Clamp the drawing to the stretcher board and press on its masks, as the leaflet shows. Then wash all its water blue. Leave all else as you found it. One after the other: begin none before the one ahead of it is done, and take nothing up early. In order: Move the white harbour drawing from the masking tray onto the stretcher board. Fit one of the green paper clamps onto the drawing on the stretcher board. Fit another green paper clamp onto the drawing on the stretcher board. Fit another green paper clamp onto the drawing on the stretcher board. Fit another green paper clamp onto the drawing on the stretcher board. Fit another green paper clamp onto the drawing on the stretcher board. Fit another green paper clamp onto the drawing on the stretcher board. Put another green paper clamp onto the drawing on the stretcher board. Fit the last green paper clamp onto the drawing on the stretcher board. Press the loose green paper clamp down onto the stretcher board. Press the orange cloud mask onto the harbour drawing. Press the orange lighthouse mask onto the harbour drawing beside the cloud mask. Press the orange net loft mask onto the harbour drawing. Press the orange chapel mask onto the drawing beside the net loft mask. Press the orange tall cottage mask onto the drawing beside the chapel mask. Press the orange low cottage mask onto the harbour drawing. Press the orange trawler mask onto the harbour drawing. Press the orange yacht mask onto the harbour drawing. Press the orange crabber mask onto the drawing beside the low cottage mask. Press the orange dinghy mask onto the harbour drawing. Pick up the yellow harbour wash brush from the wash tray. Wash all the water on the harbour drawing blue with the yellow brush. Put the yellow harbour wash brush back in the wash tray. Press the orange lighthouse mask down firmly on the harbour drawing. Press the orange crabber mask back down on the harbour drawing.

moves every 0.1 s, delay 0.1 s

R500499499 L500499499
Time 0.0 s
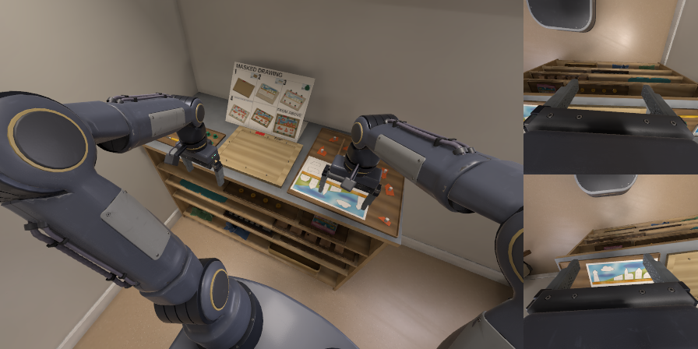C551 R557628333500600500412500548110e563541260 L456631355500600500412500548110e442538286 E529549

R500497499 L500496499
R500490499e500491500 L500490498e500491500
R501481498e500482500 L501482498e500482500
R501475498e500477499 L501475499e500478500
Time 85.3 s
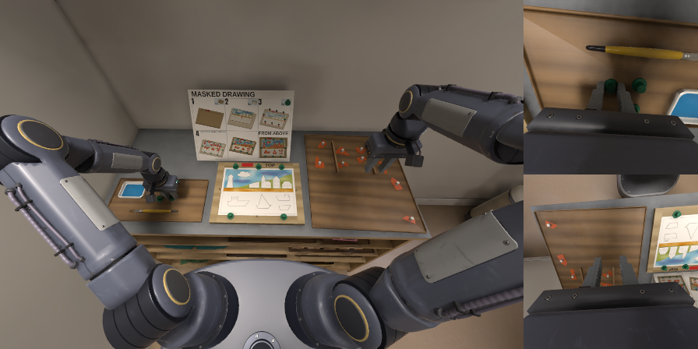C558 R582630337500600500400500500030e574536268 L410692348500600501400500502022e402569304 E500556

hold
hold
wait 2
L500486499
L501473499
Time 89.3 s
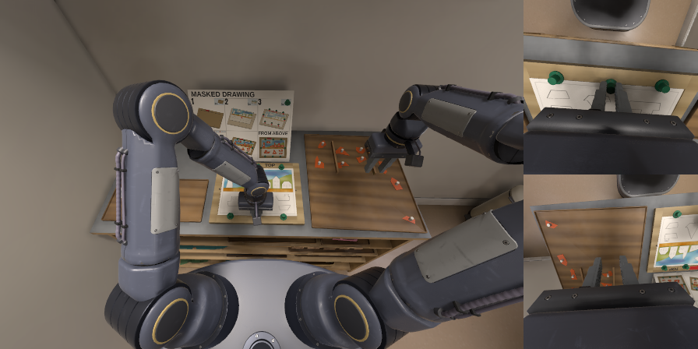C558 R582630337500600500400500500030e574536268 L495686327500600500400500502014e458560315 E500556

L499510499
L499510499
hold
L498504500
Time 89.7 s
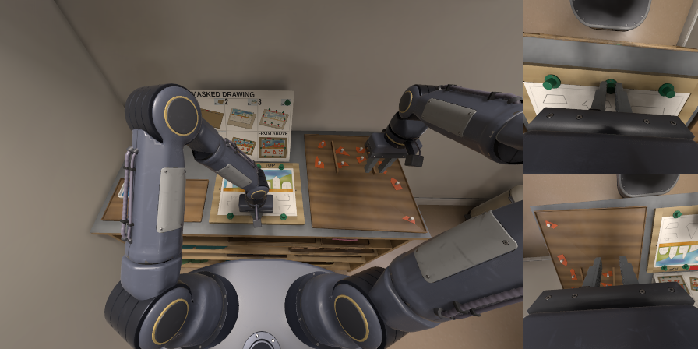C558 R582630337500600500400500500030e574536268 L496689327500600500400500503014e460561317 E500556

hold
hold
L499500499
hold
hold
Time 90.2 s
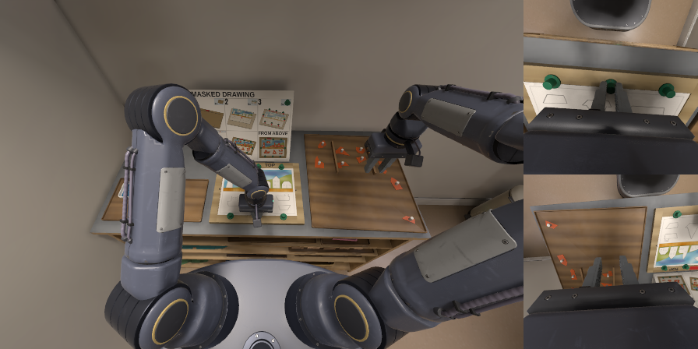C558 R582630338500600500400500500030e574536268 L496689327500600500400500503014e460561317 E500556

hold
L499499499
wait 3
L499499499500500500510
L499499499500500500507
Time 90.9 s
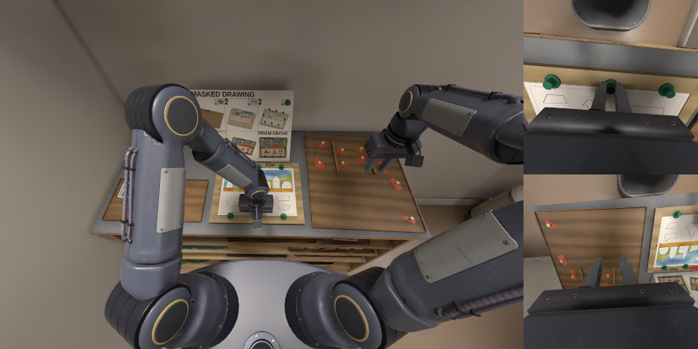C558 R582630337500600500400500500030e574536268 L496689327500600500400500502014e460561316 E500556

hold
hold
L500497499
L499488500
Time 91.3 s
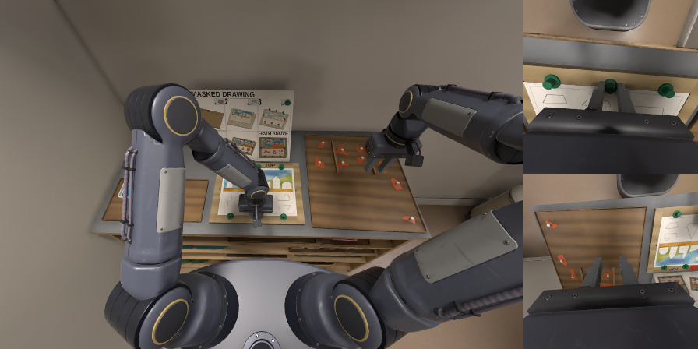C558 R582630337500600500400500500030e574536268 L495689327500600500400500502021e460561316 E500556

L496479501
L486474504
L475475507
L462485512
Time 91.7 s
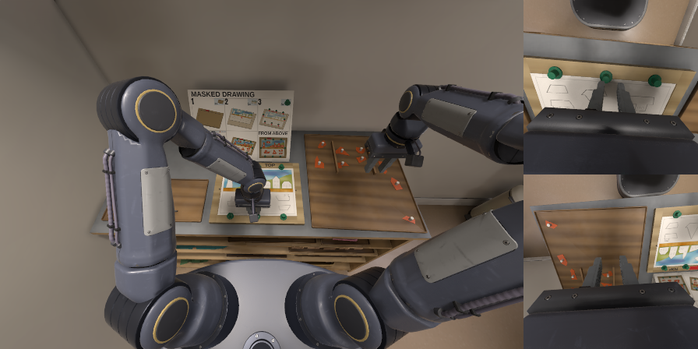C558 R582630337500600500400500500030e574536268 L490679329500600501400500502021e450555311 E500556

L453496515
L449502516
L450503516
L449503517
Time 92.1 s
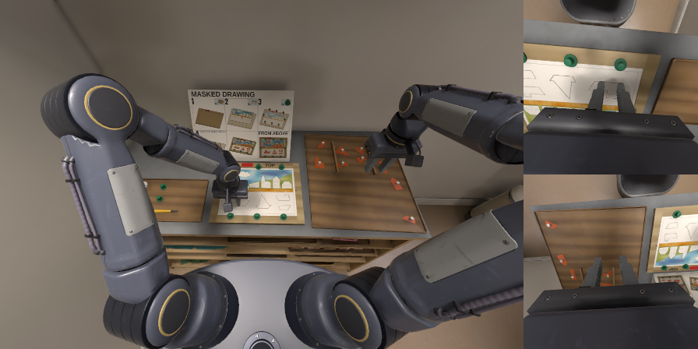C558 R582630337500600500400500500030e574536268 L470678336500600500400500502021e435555309 E500556

L450503517e465507495
L450503517e466508495
L450502516e470508494
L450502516e472509494
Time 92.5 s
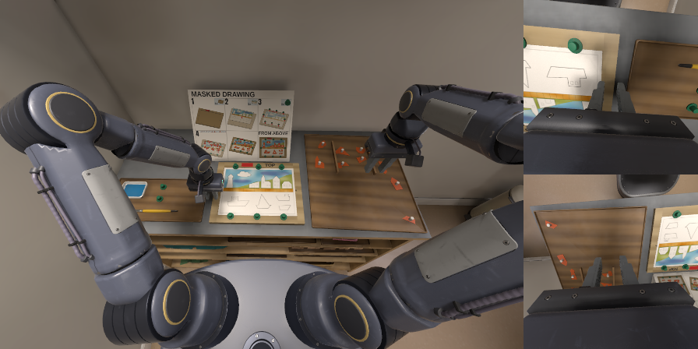C558 R582630337500600500400500500030e574536268 L451680342500600500400500503021e424557307 E500556

L450503517
L450503517
L450503517
L450502516
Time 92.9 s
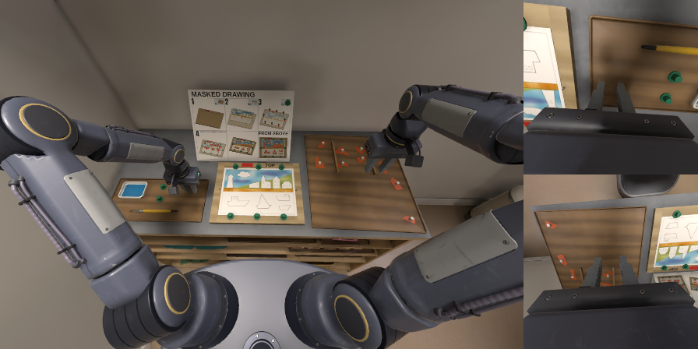C558 R582630337500600500400500500030e574536268 L430681350500600500400500502021e412561305 E500556

L451502516
L449502517
L453502516
L460502513
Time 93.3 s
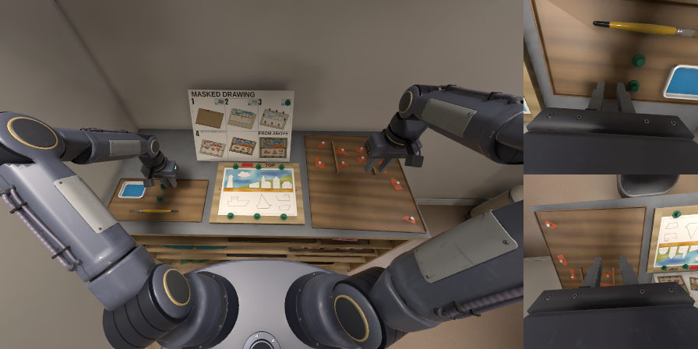C558 R582630337500600500400500500030e574536268 L406682358500600500400500502021e401568303 E500556

L469501510
L483500505
hold
hold
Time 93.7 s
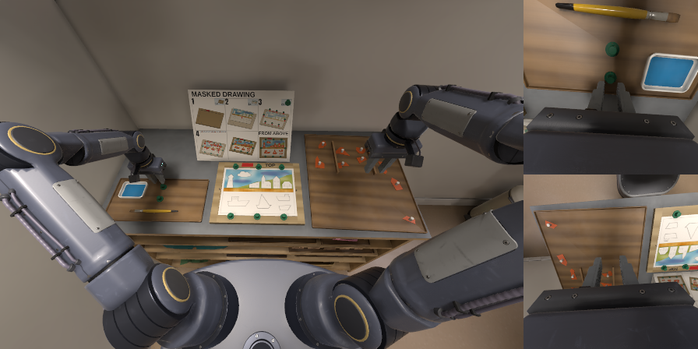C558 R582630337500600500400500500030e574536268 L398683361500600500400500503021e398571303 E500556

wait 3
L501499499
hold
hold
L501501499
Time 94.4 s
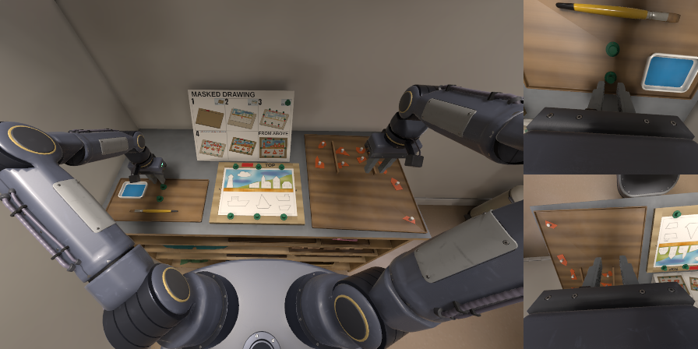C558 R582630337500600500400500500030e574536268 L398683361500600500400500502021e398571303 E500556

L501511499
L501521499
L500522499e496517509
L500518499e496514506
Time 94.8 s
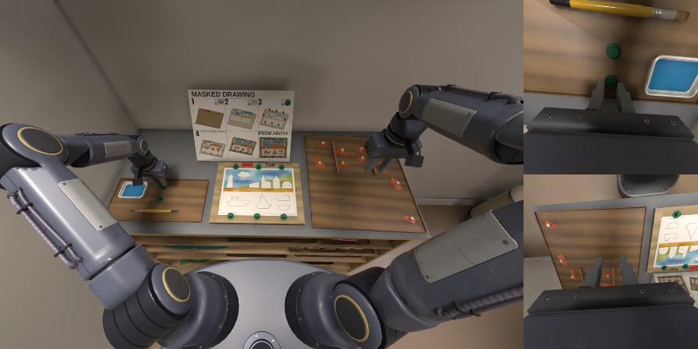C558 R582630337500600500400500500030e574536268 L398689361500600500400500502021e398574305 E500556

L500508499
L501502499
hold
L500499499500500500479
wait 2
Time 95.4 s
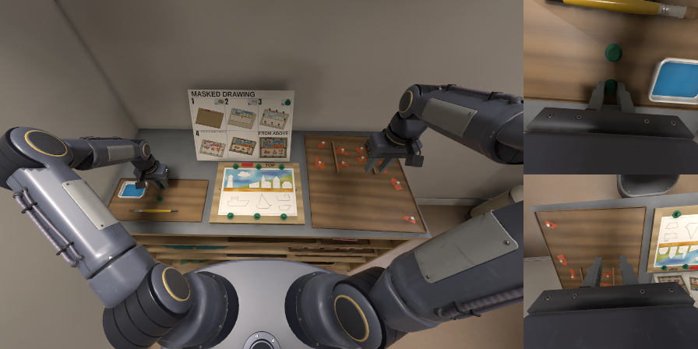C558 R582629337500600500400500500030e574536267 L398692361500600500400500502021e397577306 E500556

hold
hold
hold
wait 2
L501486500
